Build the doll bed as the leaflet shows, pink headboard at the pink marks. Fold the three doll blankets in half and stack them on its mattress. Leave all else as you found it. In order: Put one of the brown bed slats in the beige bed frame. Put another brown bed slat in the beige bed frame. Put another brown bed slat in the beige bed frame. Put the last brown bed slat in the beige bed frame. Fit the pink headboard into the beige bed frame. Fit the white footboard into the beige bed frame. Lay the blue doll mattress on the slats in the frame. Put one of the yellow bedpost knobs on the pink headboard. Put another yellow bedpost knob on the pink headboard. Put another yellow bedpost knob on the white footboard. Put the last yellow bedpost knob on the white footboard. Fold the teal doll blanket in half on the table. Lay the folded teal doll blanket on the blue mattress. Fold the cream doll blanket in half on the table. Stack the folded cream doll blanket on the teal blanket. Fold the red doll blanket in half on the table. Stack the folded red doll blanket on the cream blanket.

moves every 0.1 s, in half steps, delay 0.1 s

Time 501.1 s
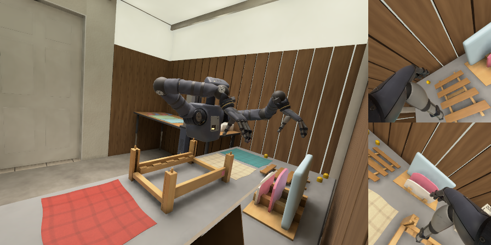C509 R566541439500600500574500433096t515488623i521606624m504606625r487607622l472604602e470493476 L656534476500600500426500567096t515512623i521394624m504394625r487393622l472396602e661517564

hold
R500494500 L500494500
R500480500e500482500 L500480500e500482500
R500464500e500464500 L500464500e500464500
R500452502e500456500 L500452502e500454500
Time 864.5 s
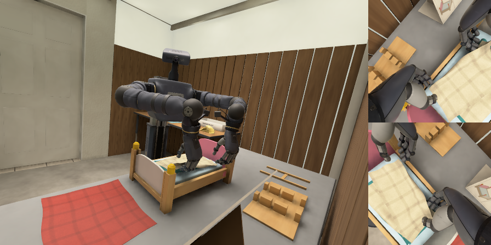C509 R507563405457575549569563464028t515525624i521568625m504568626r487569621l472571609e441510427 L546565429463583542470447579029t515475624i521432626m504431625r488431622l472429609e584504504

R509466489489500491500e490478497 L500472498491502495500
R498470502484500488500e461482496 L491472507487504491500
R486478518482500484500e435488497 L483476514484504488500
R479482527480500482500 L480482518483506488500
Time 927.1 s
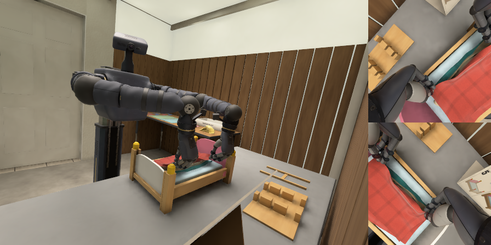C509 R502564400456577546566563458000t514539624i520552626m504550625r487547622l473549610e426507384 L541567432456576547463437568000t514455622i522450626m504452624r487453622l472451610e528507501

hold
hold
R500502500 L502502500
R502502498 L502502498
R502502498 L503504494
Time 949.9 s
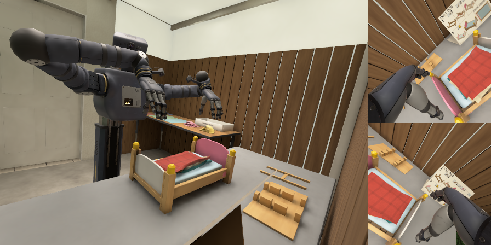C509 R471521406500600500571499429096t515488623i521606624m504606625r487607621l472604602e389481374 L534521466500600500444500583096t515512623i521399626m504394625r487393621l472396602e533489565

R479476488500508502500 L515476524500494500500
R481482490500508500500 L512480519500496500500
R487486493 L508486513
R491490495500504500500 L505492507502498500500
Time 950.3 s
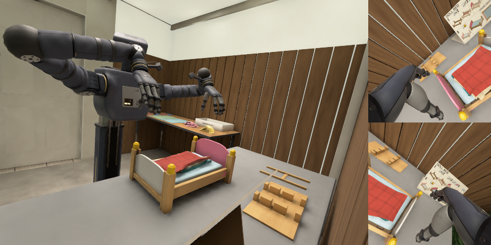C509 R467516404500600500567500426096t515488623i521606624m504606625r487607621l472604602e386480375 L537516470500600499441500581096t515512623i521399626m504394625r487393621l472396602e531488568

R496496496
hold
L500500500
hold
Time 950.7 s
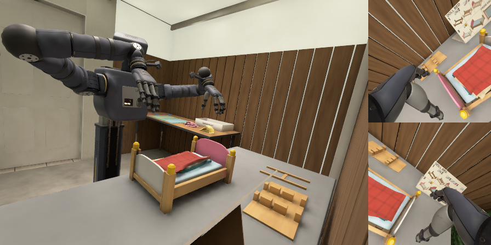C509 R467516403500600500566500425096t515488623i521606624m504606625r487607621l472604602e385480375 L537516470500600500441500581096t515512623i521399626m504394625r487393621l472396602e531488568

hold
hold
hold
hold
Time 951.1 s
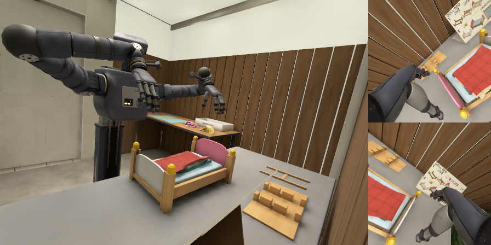C509 R467516403500600500566500425096t515488623i521606624m504606625r487607621l472604602e385480375 L537516471500600500441500581096t515512623i521399626m504394625r487393621l472396602e531488568

hold
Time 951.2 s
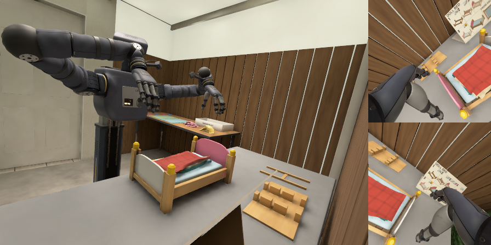C509 R467516403500600500566500425096t515488623i521606624m504606625r487607621l472604602e385480375 L537516471500600500441500581096t515512623i521399626m504394625r487393621l472396602e531488568

hold
hold
hold
hold
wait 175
done
